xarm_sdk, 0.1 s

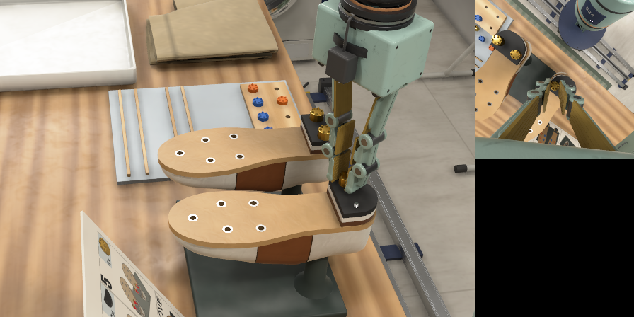R 485 33 1077, 0 0 -100, -52 85 0, 20. Base. Camera 818 810 1737, -17 -77 -62, -98 18 5
arm.set_servo_cartesian([484.6, 32.8, 1076.7, -179.9, -0.1, -148.6])
arm.set_gripper_position(98)
base.move(0.0, 0.0, 0.0)

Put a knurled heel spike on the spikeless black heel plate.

arm.set_servo_cartesian([484.5, 33.0, 1075.7, -179.9, -0.1, -159.0])
arm.set_gripper_position(172)
base.move(0.0, 0.1, 0.0)
